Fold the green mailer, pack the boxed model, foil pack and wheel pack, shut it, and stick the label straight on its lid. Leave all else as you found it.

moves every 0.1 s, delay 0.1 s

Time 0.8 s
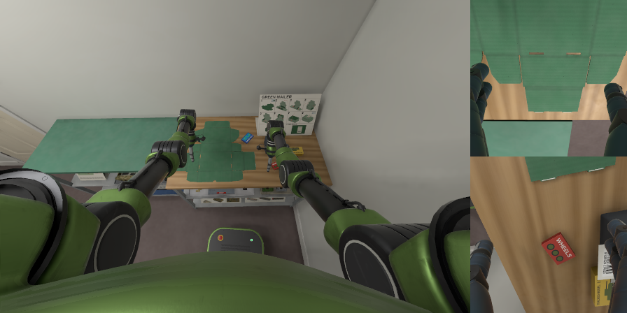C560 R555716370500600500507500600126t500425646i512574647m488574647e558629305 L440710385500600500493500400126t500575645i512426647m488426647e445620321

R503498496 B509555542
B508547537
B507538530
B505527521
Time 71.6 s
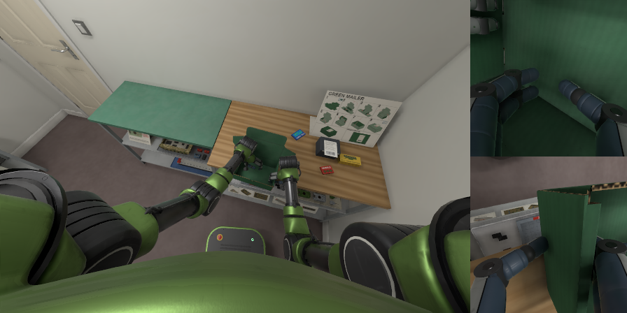C560 R560717335461591512413460529004t500492641i512513645m488513645e558654248 L536717358556582487420557519022t500520645i512481646m488482647e473642291

R503494500506500514500m500483492 Lt500530504
R503494500506500514500
hold
Lt500529504
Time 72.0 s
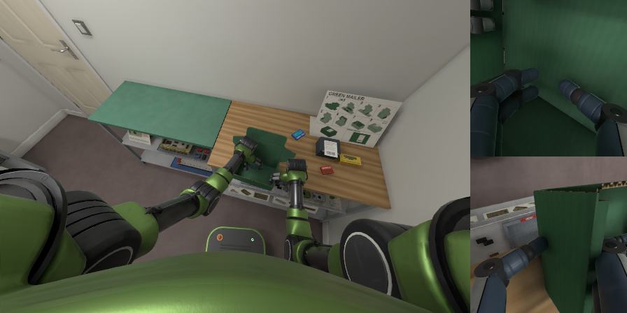C560 R560717334450585516419448527005t500491643i512514645m488513645e559654246 L537717358556582487420557519022t500520645i512481646m488482647e474642291

R502496500500500499500
R502497500498500493500
R501498501497500489500
R501500501497500487500
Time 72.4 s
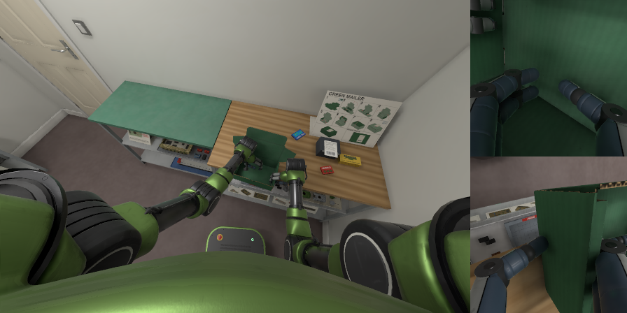C560 R560717335455588514416453528005t500492642i512514645m488513645e559654246 L536717358556582487420557519022t500520645i512481646m488482647e473642291

R500502501496500487500
R500504500496500489500
R501504500497500492500
Lt500528504
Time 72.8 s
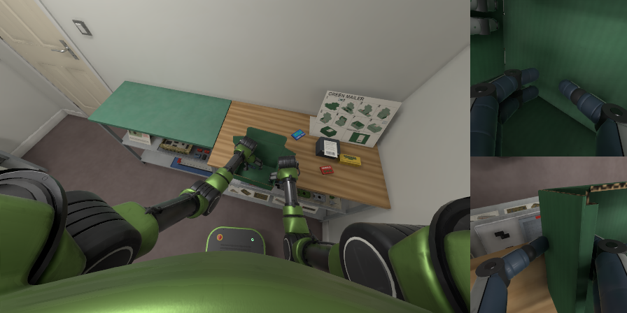C560 R561717335469594510410467530004t500493642i512514645m488513645e559654249 L537717358556582488420557519022t500520645i512481646m488482647e474642291

R501504500500500499500
Rt500518490i500481491m500481492
hold
hold
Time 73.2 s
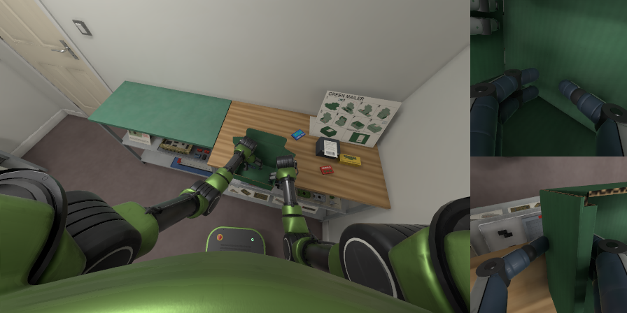C560 R561718335471595510410469530004t500493642i512514645m488513645e558654249 L537717358556582488420557519022t500520645i512481646m488482647e474642291

R501502500 L498499496499501500500
L496484496m500499500
R500501500 L488468496
R500500501 L478456496i500499500m500498500
R501499506 L467449496500498498500t500496499
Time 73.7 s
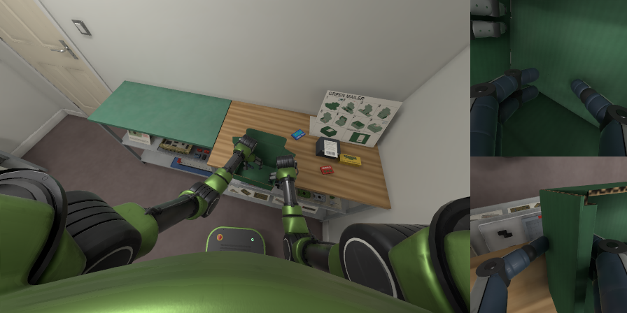C560 R560717334471595509410469530004t500493642i512514645m488513645e558654248 L535712357556582487420557520043t500541649i512481646m488481647e472643289

R503500512500499500500 L458449493499496497500t500500499
R505500519 L450454491499492494500t500502498i500506498m500507498
R507500524500498500500 L445460490498489491500t500510497i500496500m500496500
R508500530500498500500 L442466487498486489500t500499497
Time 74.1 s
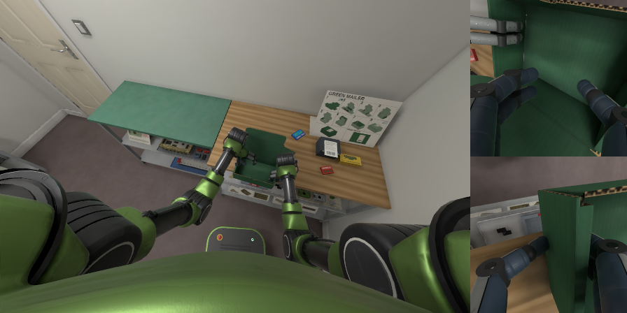C560 R561717338471595509409469529004t500493642i512514645m488514645e558654252 L523695355559580489421560516046t500544648i512481646m488481646e464647282

R509500533500498500500 L441470484498484487500t500495498i500491501m500491501
R510500536500498500500 L441474480499483486500t500490499
R511500536501498500500 L444478477500483486500t500488500i500497500m500497500
R510500534501498500500 L460485482500488490500t500488500
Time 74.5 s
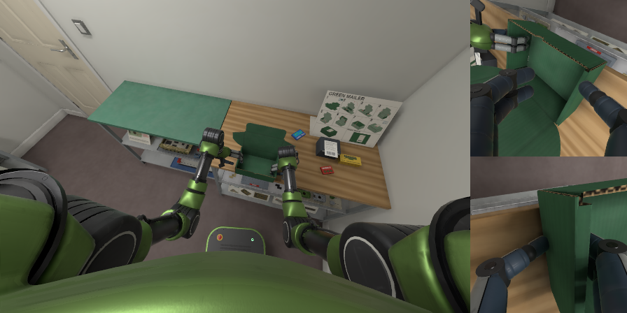C560 R565717350470595508409469526004t500493642i512514645m488514645e560651266 L501683350572569502431572499049t500541646i512475646m488475647e451653266

R509500530501498500500 Lt500488500
R507500526500498500500 L494498496500498498500t500495499i500505499m500505499
R506500521 L499500499t500497500i500499500m500500501
R504500513t500517491m500480491 Lt500495499i500503500m500503500
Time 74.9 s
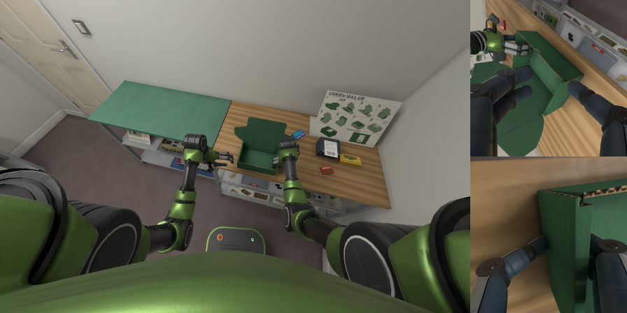C560 R568717361470595507408469524004t500493642i512514645m488514645e561648276 L494680347576564508436577494037t500529645i512476646m488476646e450654261

Rt500513493i500486494m500485493 Lt500498500i500498500m500498500
Rt500505498i500495498m500495498 Li500498500
R500500499t500499500i500501500m500501500 Lm500498500
Rt500498500i500502500m500502500
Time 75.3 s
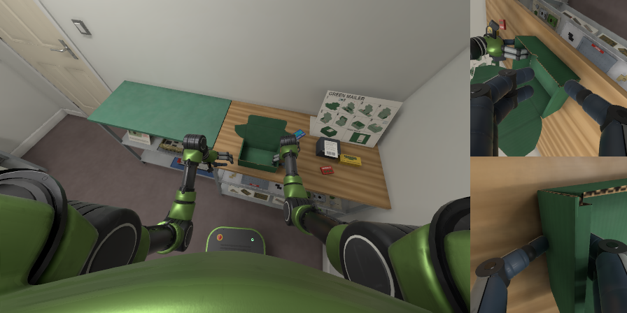C560 R569717363470595507408469524005t500492642i512514645m488514645e561647277 L493680347576564508436577494035t500527645i512475646m488475646e449654261

Rt500497500i500503500m500503500
Rt500496500i500504500m500504500
Rt500488502i500508501m500507501
Rt500488502
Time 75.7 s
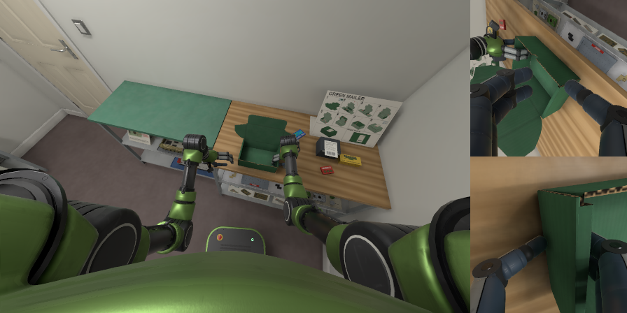C560 R569717363470595507408469524013t500488642i512518645m488518645e561647277 L493680347576564508436577494036t500527645i512474646m488474647e449654261

Rt500490502i500503501m500503501
hold
R500497499500500499500t500497501
R499485499498500493500
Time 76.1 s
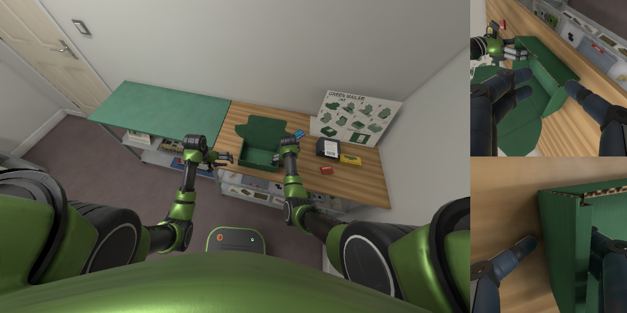C560 R569717363470595507408469524028t500478645i512523646m488523646e561647278 L493680347576564508436577494036t500527645i512474646m488474647e449654261

R498470499497501487500m500501500
R498456499
R498449497499502496500t500499500i500501500
R500448494502503506500
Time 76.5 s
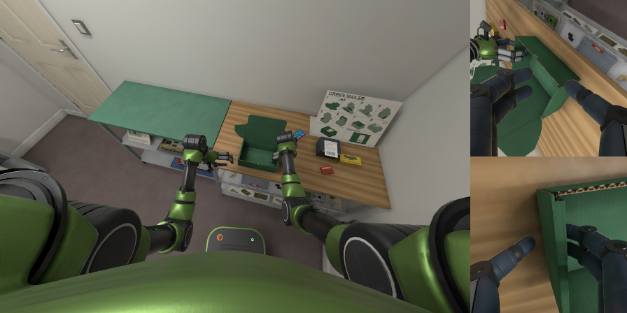C560 R569707363481598505405480525030t500476645i512522646m488523647e559647278 L493680347576564508436577494036t500527645i512474646m488474647e449654261

R503451492504505514500t500497500i500503500m500503500
R510459488507509520500
R518466484509513524500t500496500i500505500m500504500
R526476478510517525500
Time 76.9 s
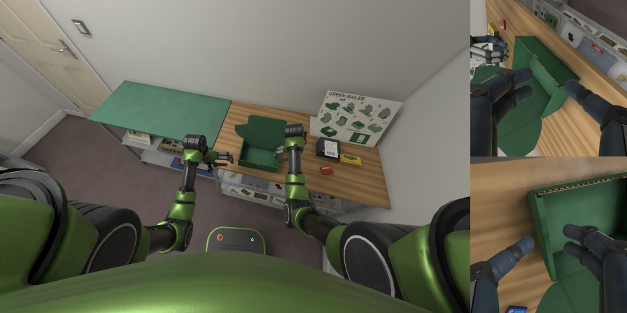C560 R569693361469594511410467529034t500474645i512525646m488525647e562648275 L493680347576564508436577494036t500527645i512474646m488474647e450654261

R530482475510517525500
R523490480507513518500
hold
hold
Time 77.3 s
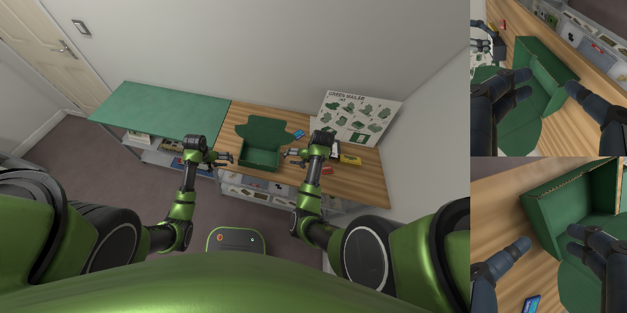C560 R577686354448580529430441539040t500471645i512528646m488527647e566651266 L493680347576564508436577494036t500527645i512474646m488474647e449654261

hold
hold
R500499499
hold
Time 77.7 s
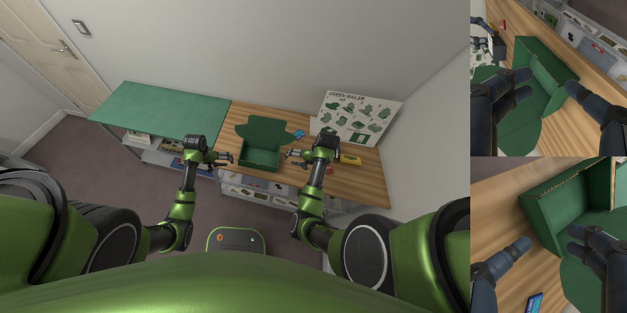C560 R578685353447579531432438540040t500471645i512528646m488528647e566651265 L493680347576564508436577494036t500527645i512474646m488474647e449654261

hold
R501499498 L499499498
R501499497 L498499498
hold
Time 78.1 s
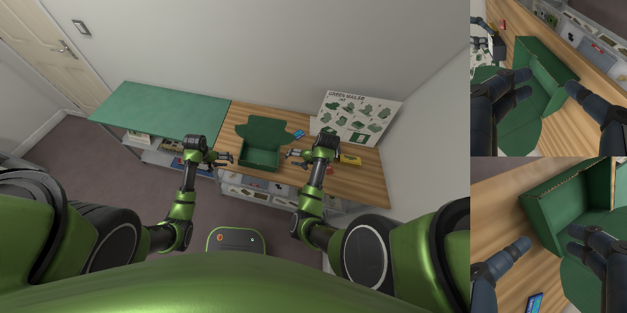C560 R578685353447579531432438540040t500471645i512528646m488528647e566651265 L493680347576564508436577494036t500527645i512474646m488474647e449654261

L499499498
R499499499
hold
hold
R510501495504517500500t500497500i500503500m500504500
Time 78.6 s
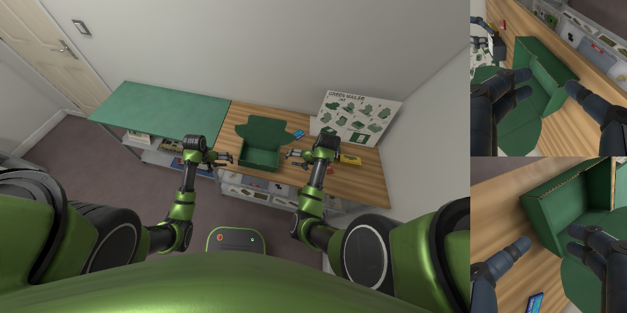C560 R579685353447579531432439540040t500471645i512528646m488528647e566651265 L493680347576564508436577494036t500527645i512474646m488474647e449654261

R520503490507534500500t500495500i500504500m500505500
R527505486510547500500t500494500i500505500m500506500
R529505485511550501500
R529506486511551502500t500495500i500506500m500506500
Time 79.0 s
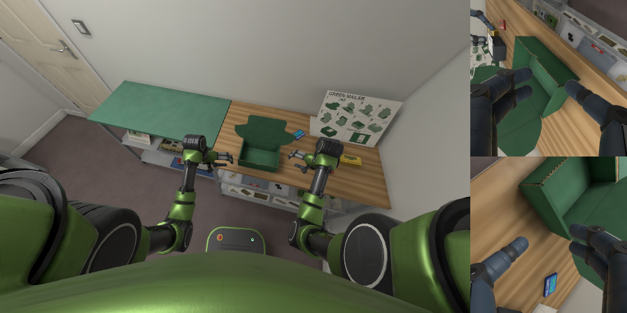C560 R585686351463576554451435558049t500466645i512532646m488532647e562654252 L493680346576564508436577494036t500527645i512474646m488474647e449654261

R529506487511552503500m500504500
R528506488511552504500t500494500i500507500m500506500
R528506488511552505500t500496500i500504500m500504500
R528506489512551506500t500493500i500506500m500507500
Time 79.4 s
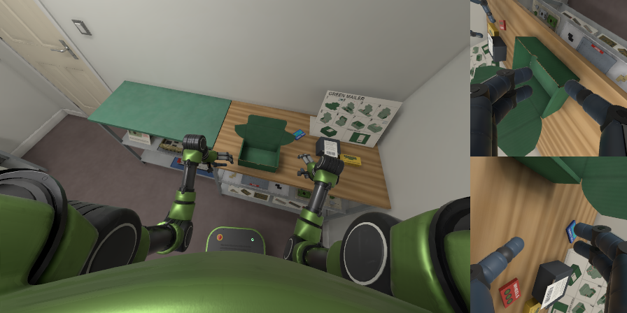C560 R595688348496568574487427567058t500462645i512537646m488537647e558654243 L493680347576564508436577494036t500527645i512474646m488474647e449654261

R529506489513551507500t500496500i500503500m500504500
R529506489513551509500t500493500i500507500m500507500
R529505490513551510500t500497500i500504500m500504500
R529506490513551511500t500494500i500507500m500506500
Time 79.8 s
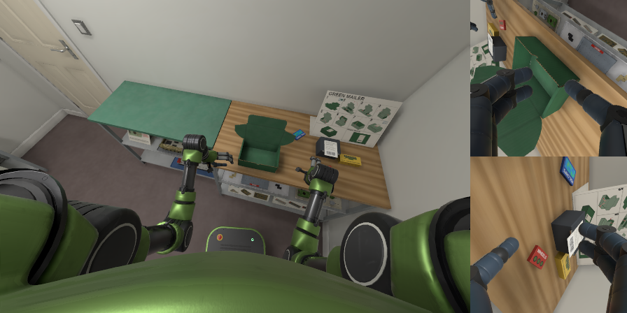C560 R606690344536558573530419550070t500456645i512542646m488543647e554654235 L493680347576564508436577494036t500527645i512474646m488474647e449654261

R529505491514551511500
R530505491515550512500
R530505491515549513500
R531505491516549515500
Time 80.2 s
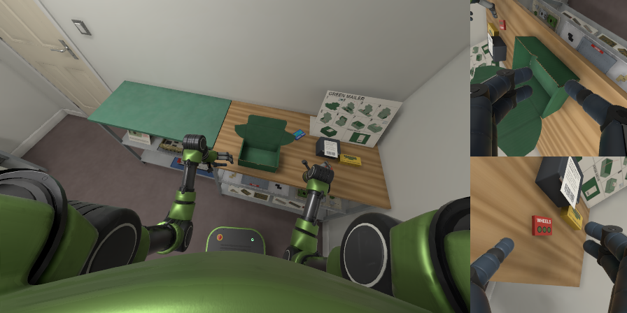C560 R618692341569555546561421503081t500450645i512549646m488548647e555654237 L493680347576564508436577494036t500527645i512474646m488474647e449654261

R531504491516549516500
R531504491517549516500
R532503491517548517500
R532504491518547517500
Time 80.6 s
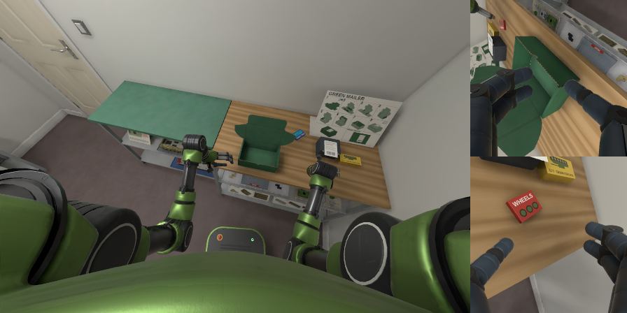C560 R629694337576563514561437452082t500450645i512549646m488548647e559654245 L493680347576564508436577494036t500527645i512474646m488474647e449654261

R533504491519547518500
R533504491520546519500
R534503490521546520500
R534503490521545520500
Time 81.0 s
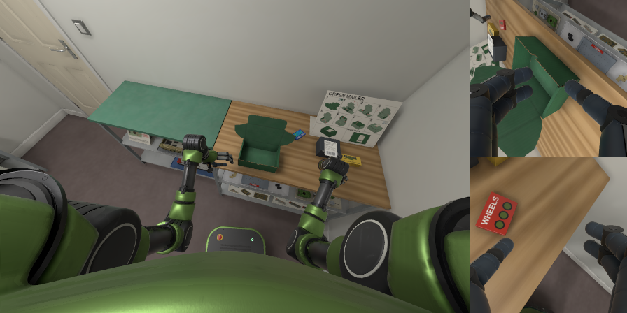C560 R639696334565576493538460417082t500450645i512549646m488548647e563654251 L493680347576564508436577494036t500527645i512474646m488474647e449654261

R534503489522544521500
R534503489523543521500
R532503489522540520500
R522502492516529514500
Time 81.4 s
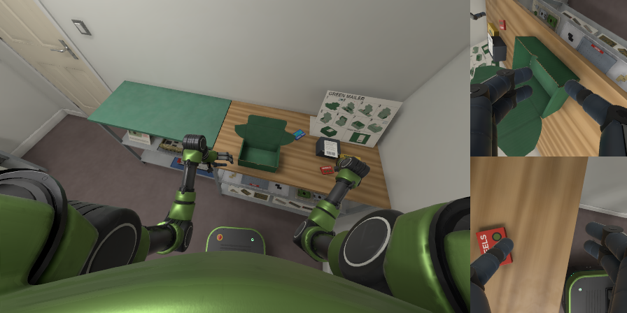C560 R650698330537592487495489401082t500450645i512549646m488548647e570652256 L493680347576564508436577494036t500527645i512474646m488474647e449654261

R511500495
hold
hold
hold
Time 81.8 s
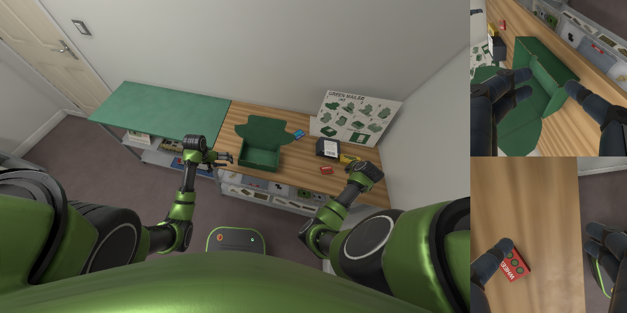C560 R655699329523597493470500405082t500450645i512549646m488548647e574652258 L493680347576564508436577494036t500527645i512474646m488474647e449654261

hold
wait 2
R498499500
hold
hold
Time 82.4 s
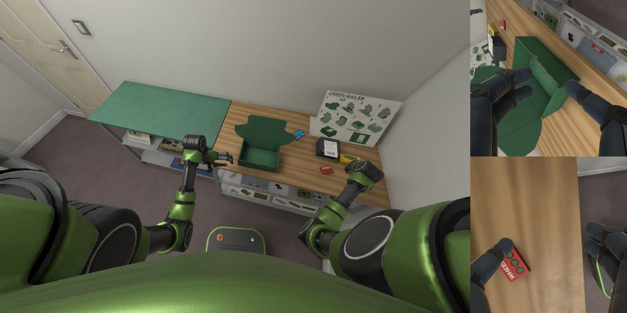C560 R655699329523597493470500405082t500450645i512549646m488548647e574652258 L493680347576564508436577494036t500527645i512474646m488474647e449654261

hold
hold
B502497501
B507488505
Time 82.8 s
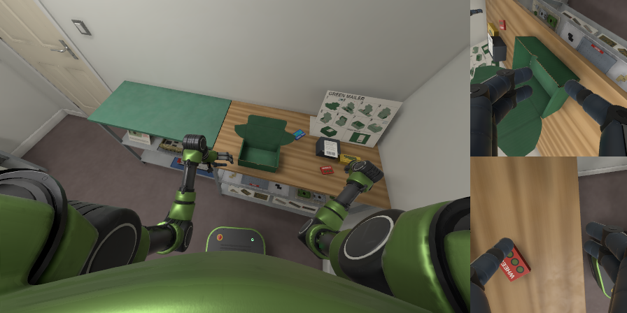C560 R655699329523597493470500404082t500450645i512549646m488548647e574652258 L493680347576564508436577494036t500527645i512474646m488474647e449654261

B514476510
B520464515
B525455518
B529449520
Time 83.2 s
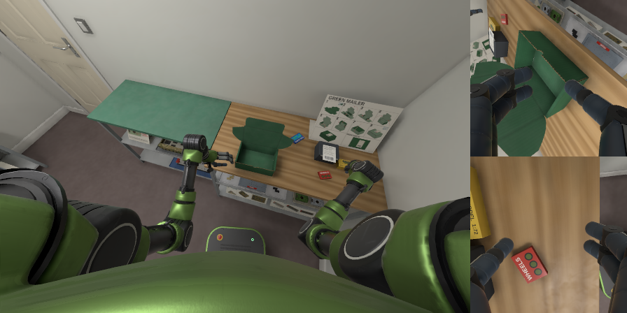C560 R657698329524597493470500404082t500450645i512549646m488548647e573652257 L494680347577564508437577494036t500527645i512474646m488474647e449654261

B530447521
B529449520
B526455518
B522464515
